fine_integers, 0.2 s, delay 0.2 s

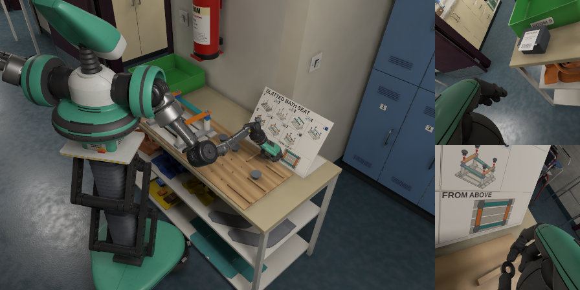R 260 -682 63, 0 -1 -100, -1 -100 1, 8, tips 17 30 107, 18 63 108, 7 44 66, -10 41 59, -21 41 53. L 328 379 281, 0 0 -100, -100 -1 0, 96, tips 15 12 123, 21 -106 124, 4 -106 125, -13 -107 122, -28 -104 102. Base. Camera -1022 -634 1220, 75 13 -65, 18 -98 2
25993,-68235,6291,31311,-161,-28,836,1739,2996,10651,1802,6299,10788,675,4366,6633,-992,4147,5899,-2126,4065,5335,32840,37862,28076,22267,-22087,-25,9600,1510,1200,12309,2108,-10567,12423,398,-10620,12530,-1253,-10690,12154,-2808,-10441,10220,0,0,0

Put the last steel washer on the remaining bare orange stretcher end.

27379,-58499,8674,31257,2769,-40,0,1729,3156,10543,1781,5979,10664,673,4368,6625,-1018,4096,5970,-2142,4058,5407,32864,37851,28082,22265,-22088,-18,9600,1507,1196,12310,2112,-10563,12425,395,-10616,12531,-1257,-10692,12153,-2810,-10439,10221,-5,2,-2
